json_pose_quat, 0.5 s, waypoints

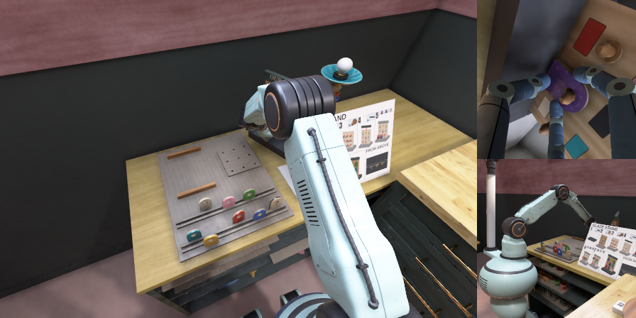R 638 -246 80, 28 -66 -70, 23 -66 72, 37, tips 0 -17 147, 27 15 149, -27 15 149. Base. Camera 45 180 697, 61 -25 -75, -38 -92 0
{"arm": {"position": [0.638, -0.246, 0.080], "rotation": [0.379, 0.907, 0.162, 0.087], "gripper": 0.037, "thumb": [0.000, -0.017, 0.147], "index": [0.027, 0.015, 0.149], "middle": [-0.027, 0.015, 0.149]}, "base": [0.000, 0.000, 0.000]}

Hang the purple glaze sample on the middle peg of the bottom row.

{"arm": {"position": [0.640, -0.246, 0.080], "gripper": 0.048, "index": [0.034, 0.019, 0.149], "middle": [-0.035, 0.020, 0.149]}}
